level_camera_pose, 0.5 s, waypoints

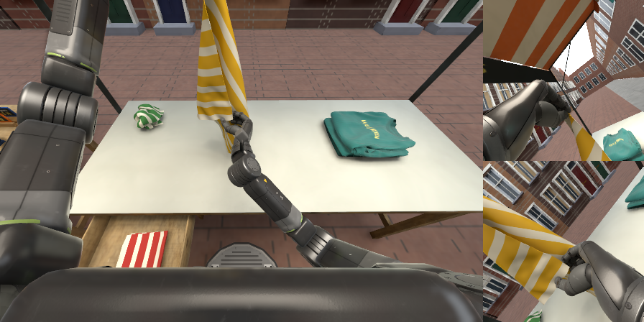R -47 367 447, -67 5 74, 74 0 67, 22, tips 15 28 124, 21 65 125, 4 65 125, -13 66 121, -28 68 109. L -69 35 500, 86 50 8, -50 86 -5, 0, tips 11 -42 124, 21 -46 124, 2 -49 127, -13 -47 122, -27 -49 109. Base. Head 0 54. Camera 1446, 0 81 58, 100 0 0
R488592362433505574574500567022t500500500i500500500m500500500r500500500l500500500 L483509375586550508450586495000t500500500i500500500m500500500r500500500l500500500 B500500500 E500500

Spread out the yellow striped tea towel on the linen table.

R488592362433505574574500567013t500504500i500495500m500493500r500493500l501493500 Lt508470485i497516492m503511494 E499500
